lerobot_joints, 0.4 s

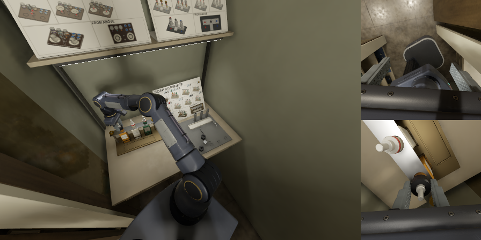R joints -1 66 21 46 -40 78 162, 650 -124 163, 0 0 -100, -65 76 0, 34. L joints 6 -33 -12 112 -26 94 35, 169 386 390, 0 0 -100, 82 -57 0, 110. Torso joints 588. Base. Head -45 48. Camera 27 -55 779, 47 -47 -75, -71 -70 0
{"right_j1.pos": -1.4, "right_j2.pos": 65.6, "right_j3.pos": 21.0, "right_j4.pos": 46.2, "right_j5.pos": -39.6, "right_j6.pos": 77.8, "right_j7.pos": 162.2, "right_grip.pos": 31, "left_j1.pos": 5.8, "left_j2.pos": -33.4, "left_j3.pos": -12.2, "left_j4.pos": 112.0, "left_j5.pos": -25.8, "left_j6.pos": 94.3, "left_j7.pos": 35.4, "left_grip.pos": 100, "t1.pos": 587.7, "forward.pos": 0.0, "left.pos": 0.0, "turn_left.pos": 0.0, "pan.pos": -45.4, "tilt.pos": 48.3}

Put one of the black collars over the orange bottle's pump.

{"right_j1.pos": -1.7, "right_j2.pos": 65.4, "right_j3.pos": 19.9, "right_j4.pos": 46.5, "right_j5.pos": -38.7, "right_j6.pos": 77.4, "right_j7.pos": 167.5, "right_grip.pos": 45, "left_j1.pos": 5.8, "left_j2.pos": -33.5, "left_j3.pos": -12.2, "left_j4.pos": 112.0, "left_j5.pos": -25.8, "left_j6.pos": 94.3, "left_j7.pos": 35.4, "left_grip.pos": 100, "t1.pos": 587.7, "forward.pos": 0.0, "left.pos": -0.1, "turn_left.pos": 0.0, "pan.pos": -45.4, "tilt.pos": 48.3}
